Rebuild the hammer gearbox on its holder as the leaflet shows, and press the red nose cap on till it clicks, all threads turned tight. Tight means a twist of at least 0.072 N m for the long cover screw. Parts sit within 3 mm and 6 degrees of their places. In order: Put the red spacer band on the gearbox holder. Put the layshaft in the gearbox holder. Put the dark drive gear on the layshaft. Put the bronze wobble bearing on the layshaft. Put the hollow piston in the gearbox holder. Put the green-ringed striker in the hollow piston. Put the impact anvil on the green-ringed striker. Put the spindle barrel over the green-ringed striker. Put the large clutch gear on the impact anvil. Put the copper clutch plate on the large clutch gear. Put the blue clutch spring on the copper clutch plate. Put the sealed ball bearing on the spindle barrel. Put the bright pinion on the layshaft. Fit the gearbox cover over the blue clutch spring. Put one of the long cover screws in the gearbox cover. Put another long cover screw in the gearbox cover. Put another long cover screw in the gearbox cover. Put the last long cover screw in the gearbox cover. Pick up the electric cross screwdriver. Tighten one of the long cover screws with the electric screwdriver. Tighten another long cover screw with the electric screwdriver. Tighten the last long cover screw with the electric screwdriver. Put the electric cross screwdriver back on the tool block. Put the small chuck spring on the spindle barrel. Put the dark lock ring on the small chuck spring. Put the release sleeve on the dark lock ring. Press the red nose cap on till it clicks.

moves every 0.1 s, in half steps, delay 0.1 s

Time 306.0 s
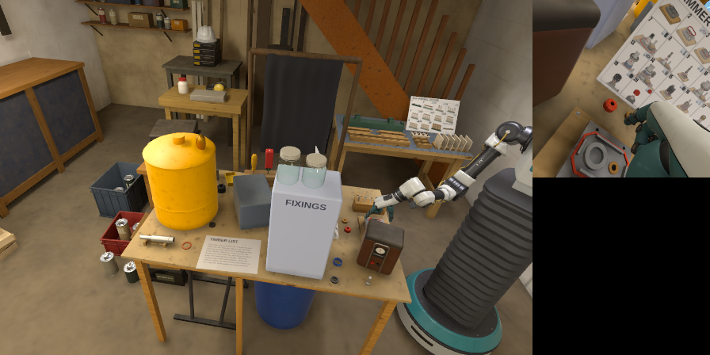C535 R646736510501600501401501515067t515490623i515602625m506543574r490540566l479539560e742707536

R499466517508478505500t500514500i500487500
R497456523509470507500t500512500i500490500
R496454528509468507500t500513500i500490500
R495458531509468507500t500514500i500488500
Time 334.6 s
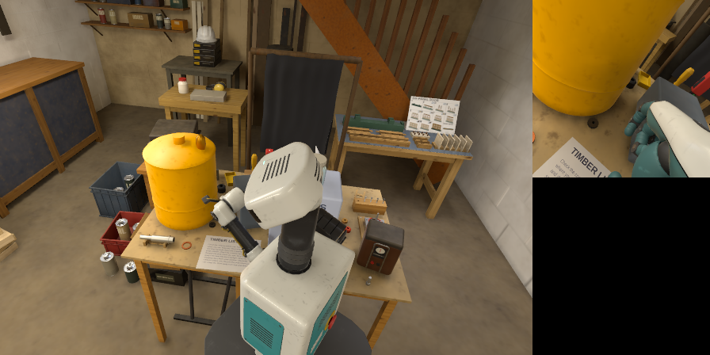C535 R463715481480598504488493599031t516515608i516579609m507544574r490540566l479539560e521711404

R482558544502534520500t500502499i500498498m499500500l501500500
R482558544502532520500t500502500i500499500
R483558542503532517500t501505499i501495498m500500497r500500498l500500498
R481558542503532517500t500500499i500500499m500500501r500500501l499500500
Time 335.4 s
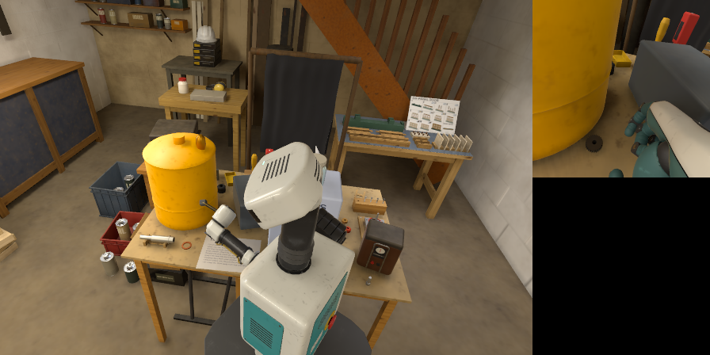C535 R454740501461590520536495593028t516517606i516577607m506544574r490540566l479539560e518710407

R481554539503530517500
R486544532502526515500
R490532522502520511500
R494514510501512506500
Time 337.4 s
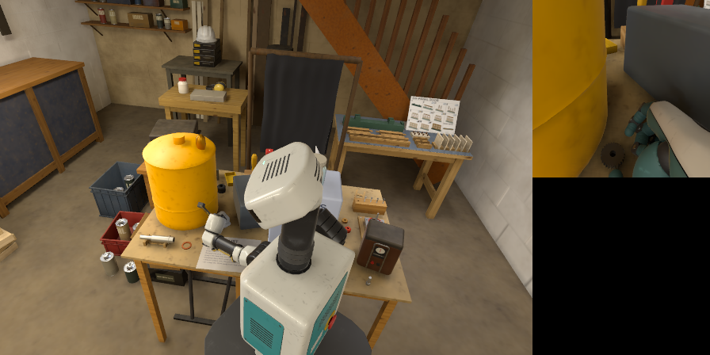C535 R447756512456584531558500582028t516517607i516577607m506544574r490540566l478539560e506702415

R490512503
hold
hold
hold
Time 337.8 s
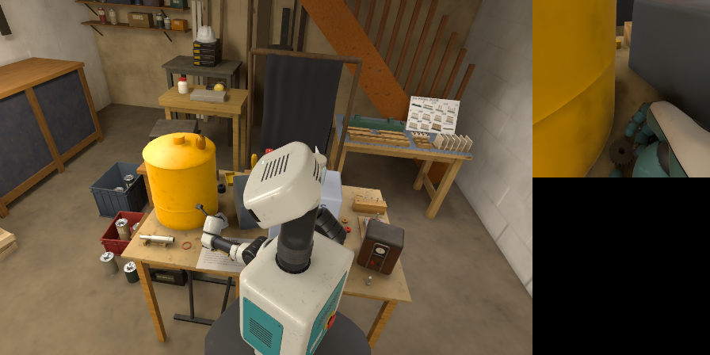C535 R445759513455584531557500582028t516517607i516577607m506544574r490540566l478539560e503699418

hold
Rt501505500i501495500
hold
R501496497i500495500
Rt500502500i500495500
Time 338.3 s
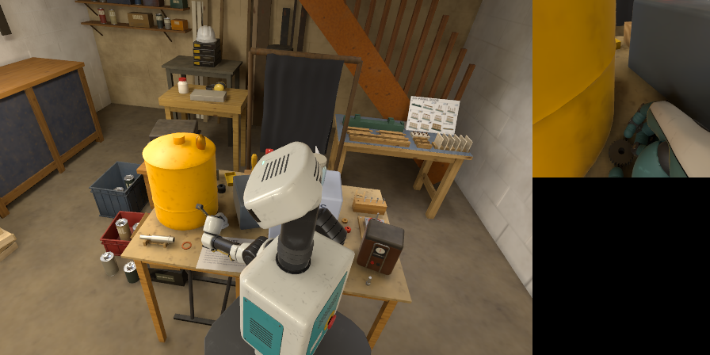C535 R445759513455584531558500582023t517520607i517573608m506544574r490540566l478539560e503699418

Rt500502500i501495500
Ri501495500
Rt500503500i500495500
Rt500503500i500495500
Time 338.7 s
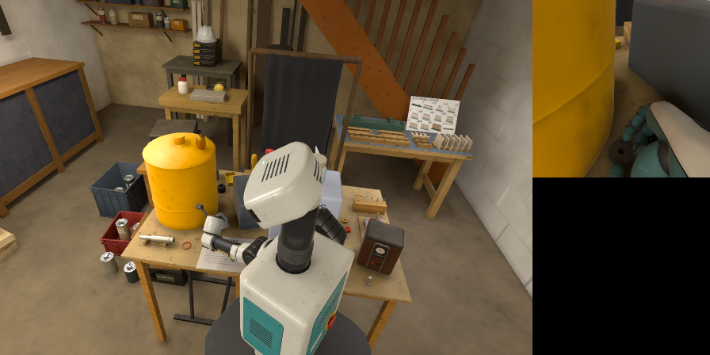C535 R445759513455584531558500582017t517523607i518568608m506544574r490540566l478539560e503699418

Rt501504500i500501500
Rt500500499i500499499
Rt500503498i501495498m500500498r500500498l501500499
Rt500505498i501492497m500500497r500500497l501500497
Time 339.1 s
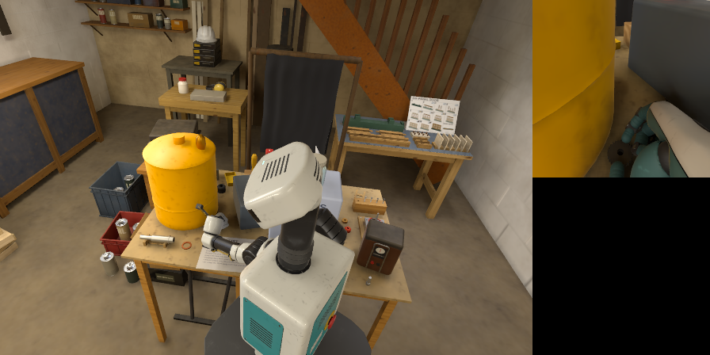C535 R445759513455584531558500582014t517526607i517566608m506544574r490540566l478539560e503699418

R501492497t500507498i501492497m500500497
R501482497t500507497i501491496m500500497r500500497l501500497
R499474498t501508497m500500497r500500497
R499472498m500500497l500500498
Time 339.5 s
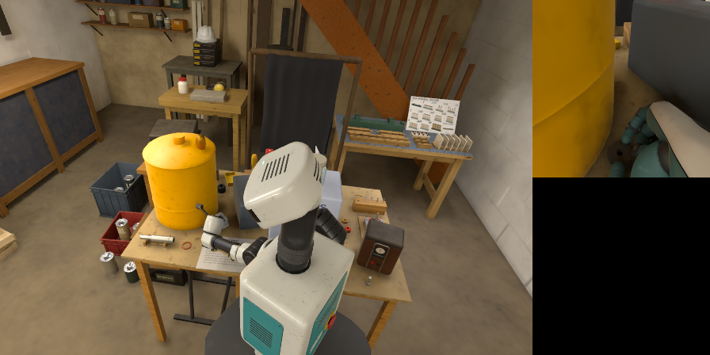C535 R445758513456584531558500582013t517526607i517565608m506544571r490540563l479539557e503699418

R501478497t500506497i501492497m500500497r500500497l500500498
R501486497t500504498i501494498m500500497l500500498
Rt500503498i501495498m500500497r499501498l500501498
Rm500501498
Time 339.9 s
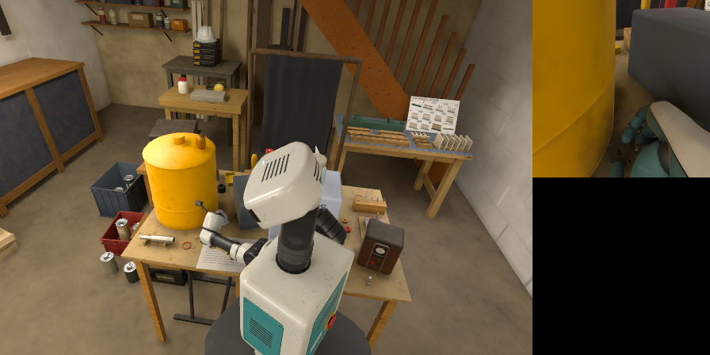C535 R445754513455584531557500582013t517526607i517565608m506544567r491540559l479539554e504700417

Rl500501499
R502490496500498500500r500502499l500501500
R506472487502494496500
R511450479507488491500
R516424467509482488500
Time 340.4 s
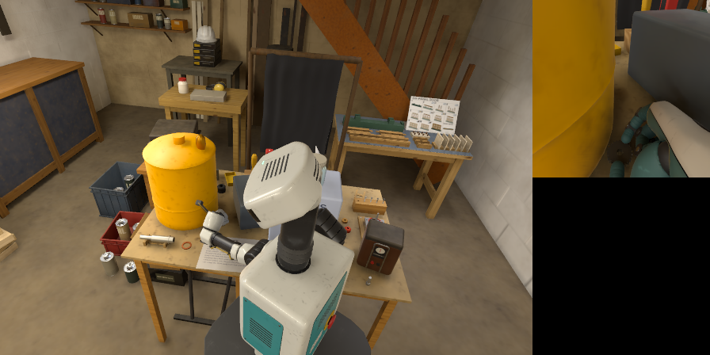C535 R446752512456584531556499583014t517526607i518565608m506545565r490542558l478541553e505701416

R519408458510478485500t500503498i501494498
R522398454511474484500t500504497i501493497m500500499r500500499l500500499
R522398454510474482500t500505498i501492497r500501499l500501499
R522400454510476482500t500506497i501491496r500501498l500501499
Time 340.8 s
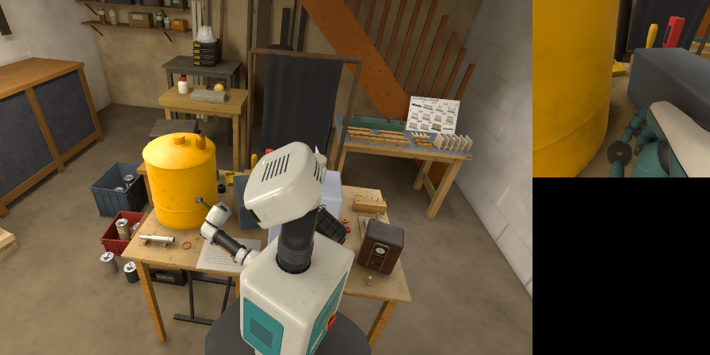C535 R450735505460586530542488590014t517526607i518566608m506545564r490542558l478541553e513708408

R522398454510474482500t500507497m500500499
R522398454510474482500i502490496l500500499
R520398455511474484500
R519398454511474484500
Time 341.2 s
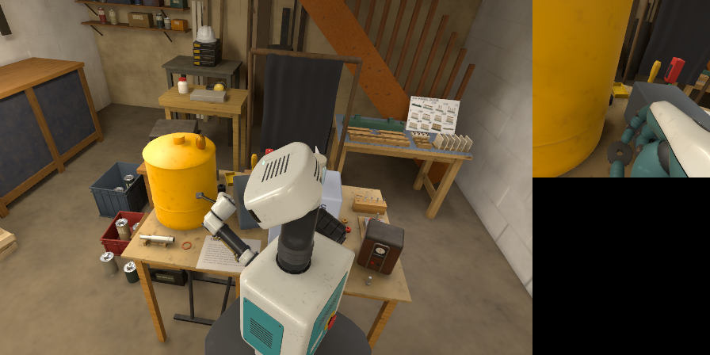C535 R455715496465589530523477595014t517526607i517565608m506545563r490543556l478542551e516710403

R521398453510474482500
R522396454510476482500
R520400455510476482500
R522398454511474484500
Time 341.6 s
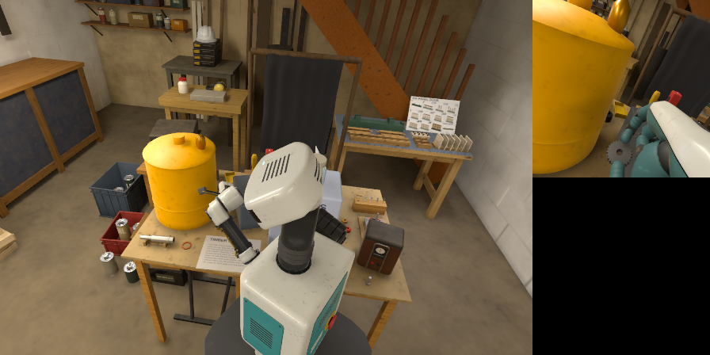C535 R460694487470590531503468595014t517526607i518565609m506545563r490543556l478542551e514710401

R522398454511474484500
R522398454510474482500
R520400455510476482500
R521398453510476482500
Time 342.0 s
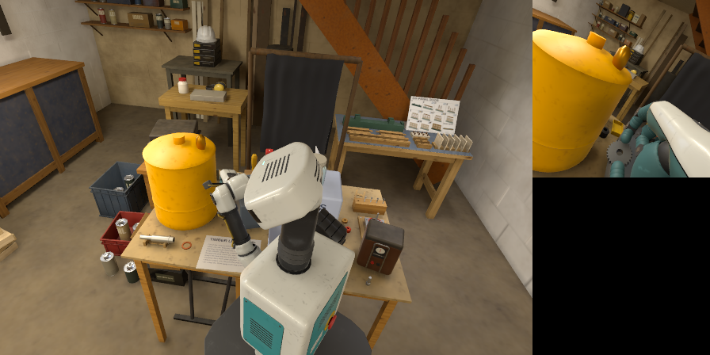C535 R465674478475591534481461590014t517526607i518565609m506545563r490543556l478542551e505706403

R519402454510476482500
R517418462508478486500
R513438471506484490500
R509464483503492493500
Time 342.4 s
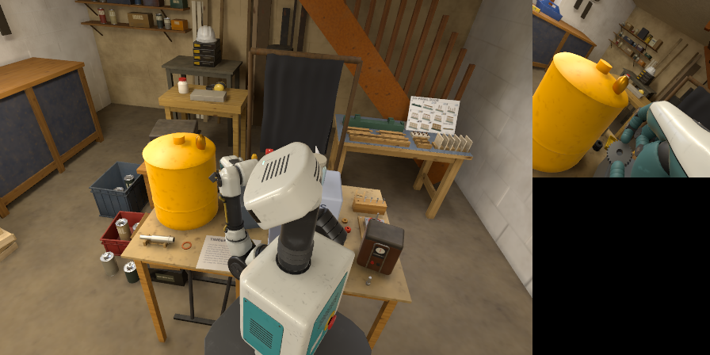C535 R469655469479591537462458582014t517526607i518565609m506545563r490543556l478542551e490695408

Rt501506497i501492496
Rt501503498i501494497
Rt500502498r500500501l501500501
Ri501495497m500500501
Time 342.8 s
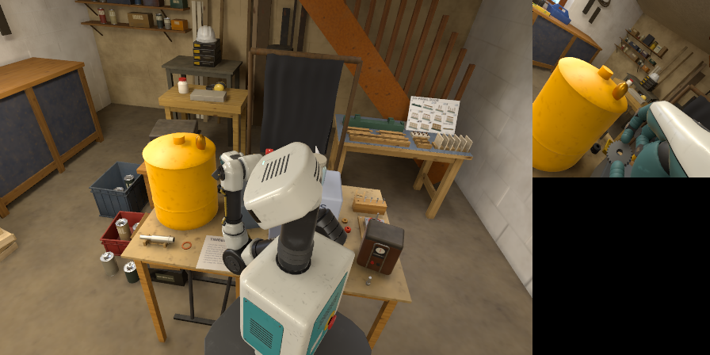C535 R470651468481591537458458580014t517526607i518565609m506545563r490543556l478542551e487691410

Rm500500502r500499501l501499501
Rr500499501
R500496496
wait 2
B498500501
